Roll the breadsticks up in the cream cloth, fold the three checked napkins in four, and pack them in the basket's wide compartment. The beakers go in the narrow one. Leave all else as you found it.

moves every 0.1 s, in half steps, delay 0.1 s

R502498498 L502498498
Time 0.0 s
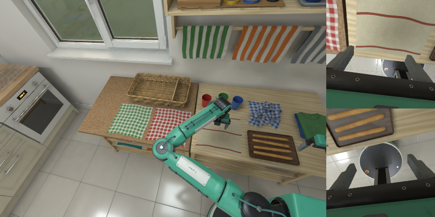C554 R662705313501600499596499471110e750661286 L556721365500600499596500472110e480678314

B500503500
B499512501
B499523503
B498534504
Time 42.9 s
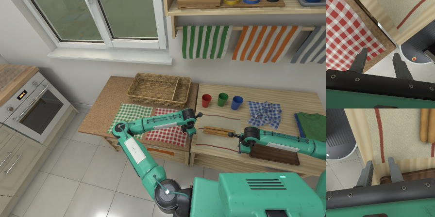C554 R594752337500600500527500596033e680694302 L517737360500600500534500406055e427686348

R500498498 L550520477502534500500
L548522477502534500494e547508527
L546526478500534500500
L545528480500532500495
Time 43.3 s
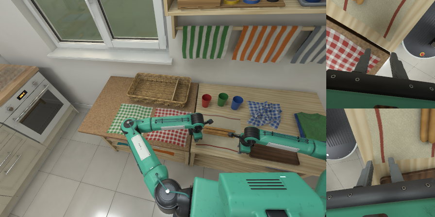C554 R594752337500600500527500596033e680694302 L528742356500600500508500400042e437688354

L535530484500530500500
L528530486500526498497
L518528490500522498500
L509524494502516500500
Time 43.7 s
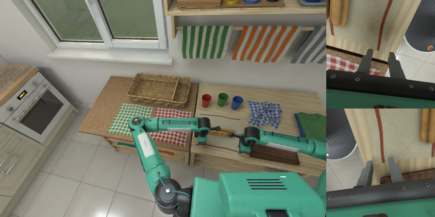C554 R594752337500600500527500596033e680694302 L535749353500600500486500401034e443692357

L503518497502510500500
L502510498500506500500
L500502498500504500500
hold
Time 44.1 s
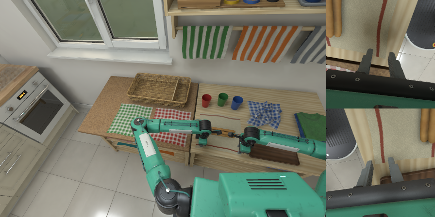C554 R594752337500600500527500596033e680694302 L536752352500600500479500402034e444694357

L500498498
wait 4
R498498498 L499496496
hold
L500498498
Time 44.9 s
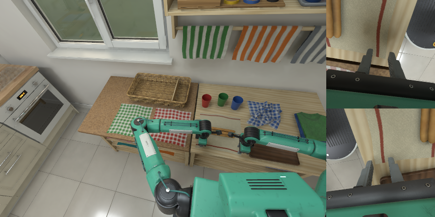C554 R594752337500600500527500596033e680694302 L536752352500600500478500402034e444694357

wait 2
R500504498 L500504500
R500510500 L500510500
R500518500 L498516500
R500524500 L498522502
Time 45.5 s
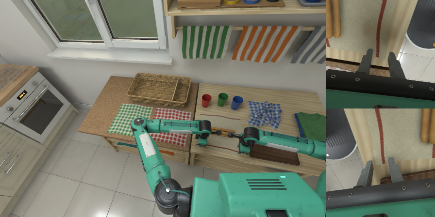C554 R594754337500600500527500596033e680695302 L536754352500600500478500402034e444695357

R500526500 L498526502
R498524500e495508503 L498526502
R498524500e497506503 L501524504
R500524500 L500524502
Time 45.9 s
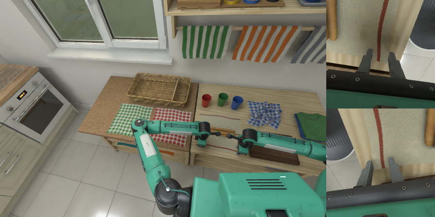C554 R594760337500600500527500596033e679697302 L536760353500600500478500402034e444698356

R500518500 L500520500
R500512500 L498512500
R500506498 L498504500
R500504498500500500497 L500500500
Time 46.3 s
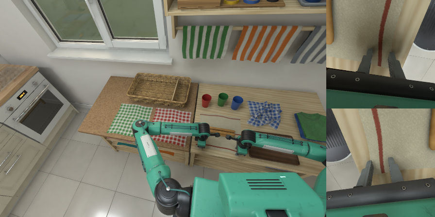C554 R594763338500600500527500596033e679699302 L536764354500600500478500402034e444699356

R500504498500500500496 L500500500500500500497
hold
R500504498500500500503
hold
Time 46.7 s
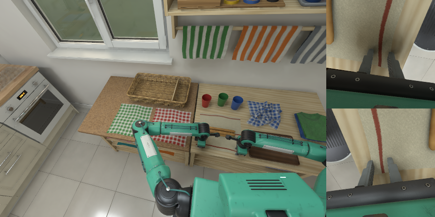C554 R594763338500600500527500596029e679699302 L536764354500600500478500402031e444699356

hold
L500502498
L500504498
L500506498
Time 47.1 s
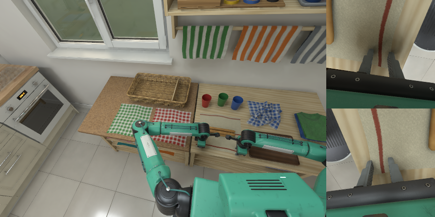C554 R594763338500600500527500596032e679699302 L536764354500600500478500402031e444699356

hold
hold
R502504500500500500493 L500504502500500500494
R503502503 L501502504
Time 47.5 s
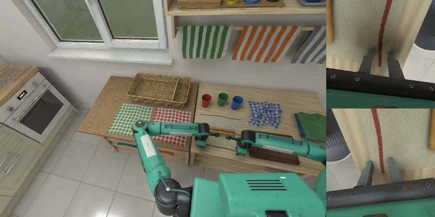C554 R594763338500600500527500596032e679699302 L536764354500600500478500402029e444699356

R503502505500502500493 L503502505500500500494
R501502506 L503502505
R501502504500500500494 L501502506502500500493
R503502503 L501502506
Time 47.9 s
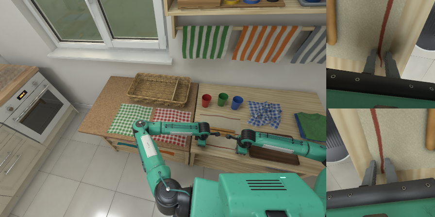C554 R594763339500600500527500596013e679699302 L536764355500600500478500402013e444699356

R503502505500500500495 L501502506500500500496
R503502505 L501502506
R503502503500500500497 L501502504500500500497
R502502502 L500502502
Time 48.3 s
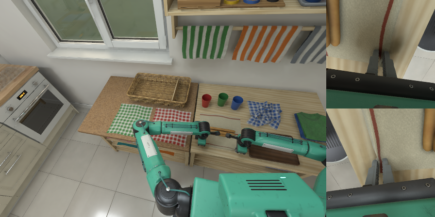C554 R595763340500600500527500596007e679699302 L537764357500600500478500402008e445699356

R502502502502500500497 L498502500500500500497
L498502500
L498502500502500500497
hold
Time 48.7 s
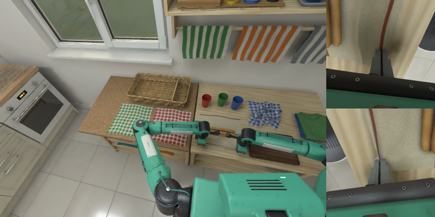C554 R595763341500600500527500596002e679699302 L537764357500600500478500402002e445699356

R502502498500500500497
L498502498500500500504
R502502500
R503496503500500498504 L498494500e505490503
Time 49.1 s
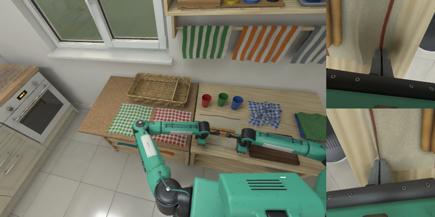C554 R595763341499600500527500596002e679699302 L537764357501600500478500402002e444699356

R504488509 L499486504
R504478509498500500500 L501478506498500502500
R506472507496500501500 L501474506497500503500
R506468509494500501500 L502468508494502501500
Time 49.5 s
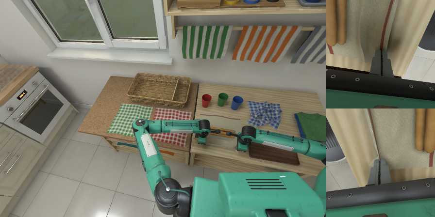C554 R595759343499600499527502596002e679697303 L537760358500600499478499402002e445696357

R505466513494500501500 L503466514494502501500
R506464517496498501500 L504466520495502503500
R509464521496498501500 L505466522497502503500
R509466525494500501500 L507466525496502501500
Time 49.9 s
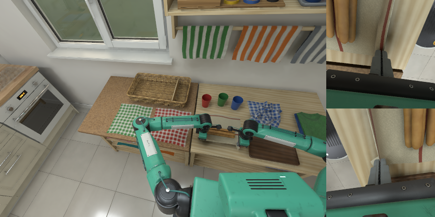C554 R597752347498600495526506596002e678693304 L539752362499600495477494403002e447693358

R510468528494500501500 L508468529494502501500
R511474532496498499500 L509474533
R511480534496498499500 L509480535497502503500
R511486534494500501500 L510486537495502503500
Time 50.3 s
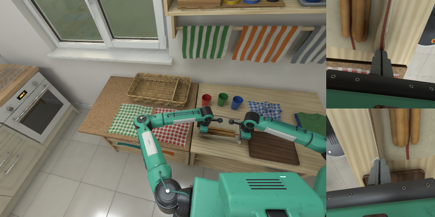C554 R599746355497600491525510596002e676690306 L541747370498600490475490404002e450690360

R513492532e488492513 L509492533
R508496519498500500500 L504496520498500500500
hold
hold
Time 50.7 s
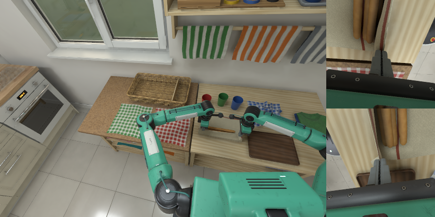C554 R600746359496599488525512596002e675689308 L542746375498599488475488404002e453690361

R502498498
hold
R502500502 L500502500
R504504511494500501500 L503504512495500503500
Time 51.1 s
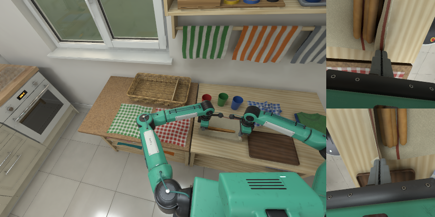C554 R600745360496599488525512596002e675689308 L542746375498599488475488404002e453690361

R509508523486500503500 L505508525487500505500
R512512528482500504500 L508514529484500503500
R510516528482500504500 L508518527484500503500
R509520525484500501500 L505520523485500505500e541506510
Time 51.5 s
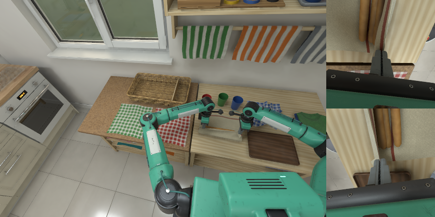C554 R602748366493597476525525594002e671691312 L544749381495597477475476406002e459692363

R509522521484498501500 L505522522485500505500
R508524517484500503500 L504522520485500505500
R505522513484500503500 L503522516485500505500
R504516509484500503500 L502518510485500505500
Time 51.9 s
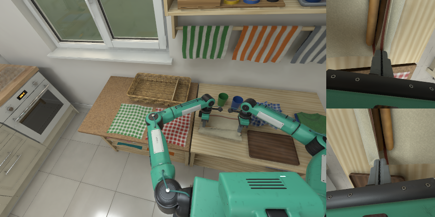C554 R603753370491593465523537590002e665695316 L546754385492593465476464410002e467694364

R503512505486500503500 L499514506487500505500
R502506500492500502500 L498506502492500502500
hold
L497500497500500502500
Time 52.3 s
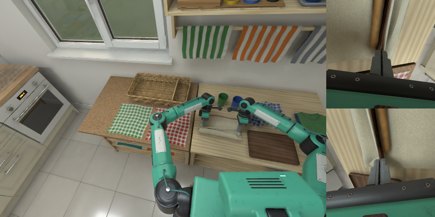C554 R604755371489590459523543587002e662696317 L546755386491590458477457413002e470696364

hold
hold
hold
R502500498
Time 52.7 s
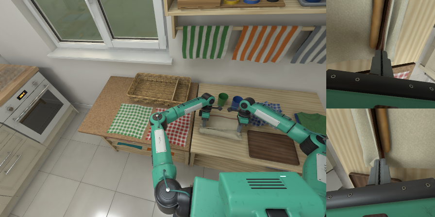C554 R604755371489590459523543587002e662696317 L546755386490590458477457413002e470696364

hold
hold
R502498498
hold
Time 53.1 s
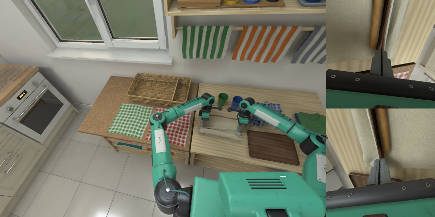C554 R604755371489590459523543587002e662696317 L546755386490590458477457413002e470696364

hold
R502498498500500498512 L498500498500500500512
hold
hold
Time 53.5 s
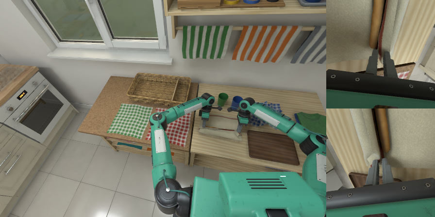C554 R604755371490590458523543587014e662696317 L546756386490590458477457413014e470696364

hold
R500498500 L500498502
R502500508 L502500508
R505502513 L504502511
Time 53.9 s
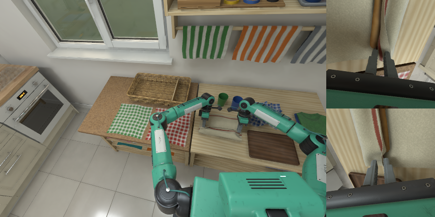C554 R604755372490590458523543587014e662696318 L546756387490590458477457413014e471696364

R505504513 L505502513
R503502512 L505502513
R503502512 L505502513
R505502513500500500500 L503502514
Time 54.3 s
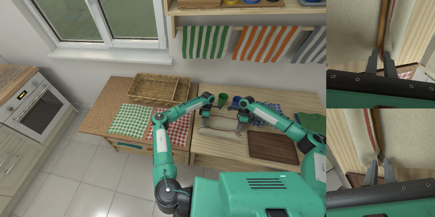C554 R605756375490590458523543587014e660696319 L547757391490590458477457413014e474696364

R505502513 L504502511
R502502510 L504502509
R501500504
hold
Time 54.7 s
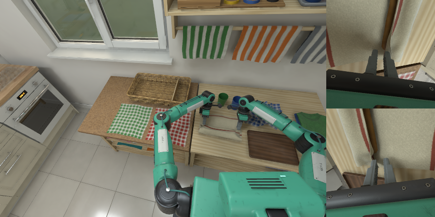C554 R606757378490590458523543587014e658697320 L548757393490590458477457413014e476697365

hold
hold
R501504506 L501504506
R505510513 L505510513
R505512515 L505512515
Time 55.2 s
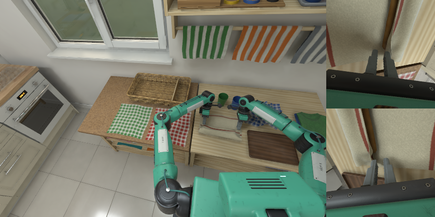C554 R606758379490590458523543587014e656697321 L548758394490590458477457413014e478697365

R505510515502500500500e482498512 L505510515502502500500
R504502520508500498500 L506502519510502498500
R507494525514500497500 L507494525516500497500
R507486525516500497500 L507486523520498496500e501484504
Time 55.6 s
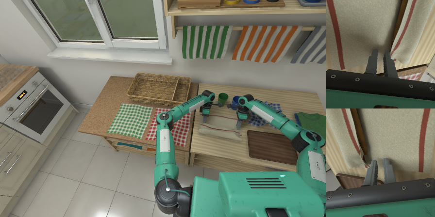C554 R608759384490592461523540589014e655696322 L550760399491592462476461411014e480697365

R507482523516500497500 L507482521520500496500e497482503
R505480522516500497500 L504480520520500496500e495484503
R505480522515500495500 L504480520520500496500e492488502
R505478522515500495500 L507478521519500494500e492486502
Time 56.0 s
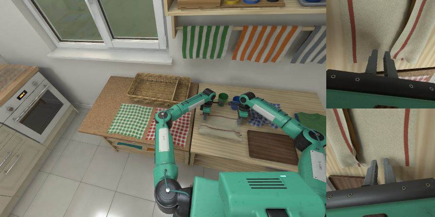C554 R609756389493596472524529593014e656692322 L551757404494597476476475406014e477693365

R504480520516500497500 L506480519517500494500
R503486512 L502488510510500498500
L500494502
hold
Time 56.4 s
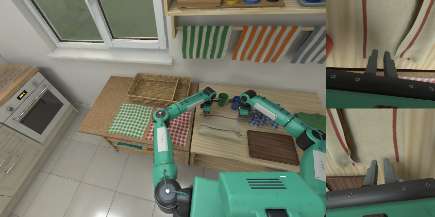C554 R610753393495598480525520595014e657691322 L552753407496599485475485404014e476691365

hold
hold
hold
R500500502504500499503 L500498502502500500503
R501500506506500499506 L499500506504500499506
